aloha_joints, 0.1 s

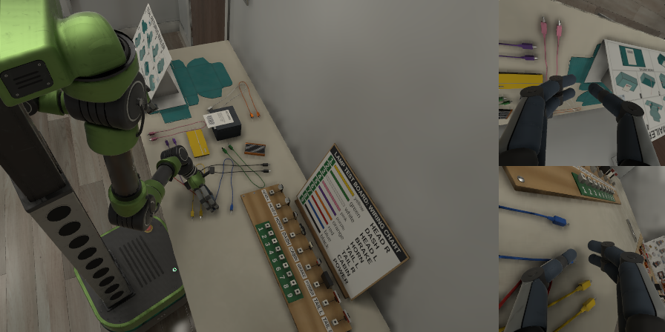R joints -41 -13 82 145 70 -21, 329 -213 33, 9 -87 -48, -49 -45 74, 16, tips 0 -17 145, 12 17 147, -12 17 146. L joints -29 -30 120 -62 -95 -63, 340 257 167, 40 27 -88, 6 95 32, 18, tips 0 18 145, 12 -17 146, -12 -17 146. Torso joints 761. Base. Camera -51 -798 1252, 40 44 -81, 80 -60 7
[-0.500, -0.518, 2.086, -1.082, -1.660, -1.099, 0.14, 0.000, 0.018, 0.145, 0.012, -0.017, 0.146, -0.012, -0.017, 0.146, -0.722, -0.226, 1.433, 2.534, 1.227, -0.364, 0.13, 0.000, -0.017, 0.145, 0.012, 0.017, 0.147, -0.012, 0.017, 0.146, 0.761, 0.000, 0.000, 0.000]

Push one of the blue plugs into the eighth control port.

[-0.500, -0.518, 2.089, -1.082, -1.660, -1.101, 0.14, 0.000, 0.018, 0.145, 0.012, -0.017, 0.146, -0.012, -0.017, 0.146, -0.726, -0.263, 1.580, 2.565, 1.323, -0.431, 0.30, 0.000, -0.038, 0.148, 0.012, 0.017, 0.147, -0.012, 0.017, 0.146, 0.761, 0.000, 0.000, 0.000]
